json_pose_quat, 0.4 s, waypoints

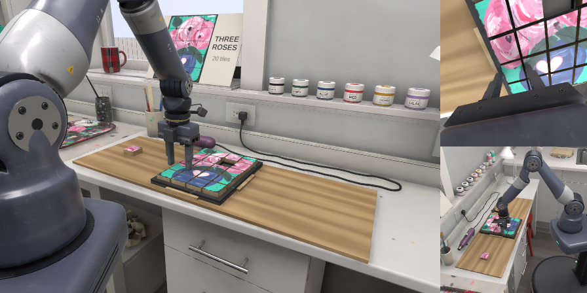R 474 -152 47, 1 0 -100, -50 -87 0, 53. Base. Camera -275 -266 381, 94 0 -35, 0 -100 1
{"arm": {"position": [0.474, -0.152, 0.047], "rotation": [0.000, -0.966, 0.259, -0.005], "gripper": 0.053}, "base": [0.000, 0.000, 0.000]}

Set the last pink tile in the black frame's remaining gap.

{"arm": {"position": [0.474, -0.150, 0.055], "rotation": [0.001, -0.966, 0.259, -0.005], "gripper": 0.056}}
